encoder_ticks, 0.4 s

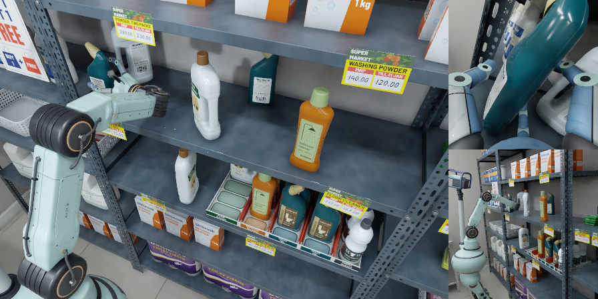R joints 2 18 95 -85 -80 151, 549 230 478, 22 98 0, 98 -22 0, 100, tips 0 -58 147, 50 29 146, -50 29 146. Torso joints 313. Base. Camera -179 -553 1071, 66 30 -69, 41 -91 0
2068,2258,3132,1083,1134,3768,100,0,-58,147,50,29,146,-50,29,146,313,0,0,2048

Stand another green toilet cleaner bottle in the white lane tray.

2068,2258,3132,1083,1134,3768,62,0,-34,148,36,20,146,-36,21,146,313,0,0,2048
